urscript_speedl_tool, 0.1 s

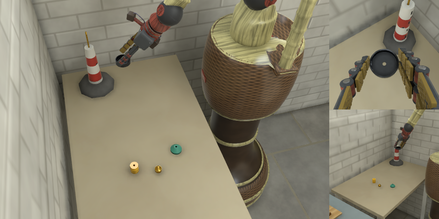R -145 813 954, -60 78 17, 27 0 96, 54. Camera 1086, 0 76 65, 100 -1 0

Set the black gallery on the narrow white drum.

speedl(in_tool([0.232, 0.075, 0.058, -0.21, -0.04, 0.29]), a=5)
rq_move(169)
